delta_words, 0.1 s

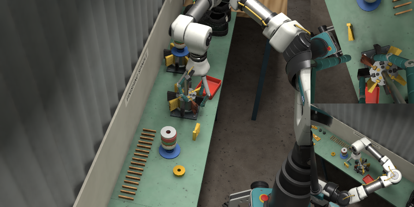R 114 1075 1071, 1 100 0, -51 1 86, 60, tips 0 -36 199, 32 18 199, -32 18 199. Camera 1195, -3 71 70, 100 4 0

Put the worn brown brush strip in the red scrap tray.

R left 1 down 22 tipaway 0 close 21t500512500i490494500m510494500
